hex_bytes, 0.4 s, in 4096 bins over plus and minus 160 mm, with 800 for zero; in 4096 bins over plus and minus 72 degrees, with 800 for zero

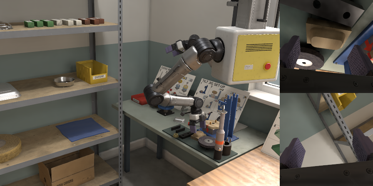R 219 385 1967, -80 49 35, -55 -35 -76, 94. L 390 825 1692, 15 98 -15, 71 0 71, 94. Base. Camera 888, 1 33 94, 100 -2 0

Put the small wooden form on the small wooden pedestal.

80080080080080080000080A80995F800800800002800800800
